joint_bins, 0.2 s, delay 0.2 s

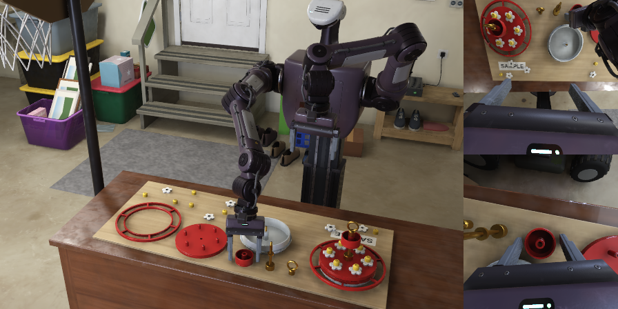R joints 95 0 -126 44 -50 19 125, 702 -44 25, 29 10 -95, 34 -94 0, 70. L joints 143 12 -126 85 -75 53 154, 505 84 312, 0 0 -100, 0 -100 0, 110. Torso joints 826. Base. Camera 1754 374 954, -81 -36 -46, -41 91 1

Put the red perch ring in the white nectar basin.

128 128 128 127 128 128 128 70 128 128 128 128 128 128 128 255 128 128 128 128
